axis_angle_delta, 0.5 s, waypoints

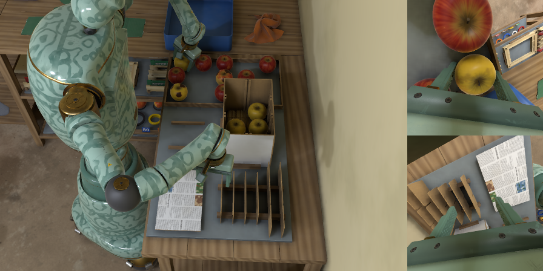R 449 -318 203, -1 1 -100, -99 17 1, 78. L 288 367 46, -27 12 -95, -76 58 29, 71. Base. Camera 483 -1120 1454, -5 61 -79, 100 5 -2

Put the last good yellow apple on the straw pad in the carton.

left position: 0.3 -0.3 2.4; rotation: -0.53 -0.65 -0.55 0.5; gripper: 6.7
